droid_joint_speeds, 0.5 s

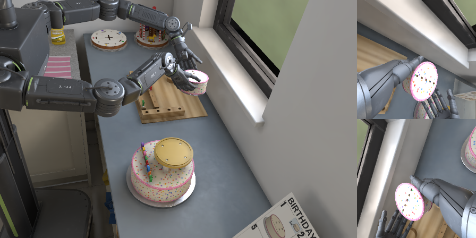R joints 79 -4 -81 56 52 -50 162, 676 179 1163, 43 86 -28, 42 -46 -78, 16, tips 58 74 72, 26 99 98, 5 106 104, -16 100 99, -36 84 85. L joints 88 45 -99 57 134 -50 69, 683 240 1164, 11 -96 -27, -56 -28 78, 16, tips 58 -74 73, 26 -99 98, 5 -106 103, -17 -99 99, -37 -85 85. Torso joints 881. Base. Camera 476 -930 1909, 12 74 -67, 99 -6 12

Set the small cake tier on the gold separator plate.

[0.00, -0.01, 0.00, -0.01, 0.00, 0.00, -0.01, 0.99, 0.000, 0.000, 0.000, 0.000, 0.000, 0.000, 0.000, 0.000, 0.000, 0.000, 0.000, 0.000, 0.000, 0.000, 0.000, 0.00, 0.00, 0.00, -0.01, 0.00, 0.00, -0.01, 0.98, 0.000, 0.000, 0.000, 0.000, 0.000, 0.000, 0.000, 0.000, 0.000, 0.000, 0.000, 0.000, 0.000, 0.000, 0.000, 0.000, -0.019, -0.038, -0.064]
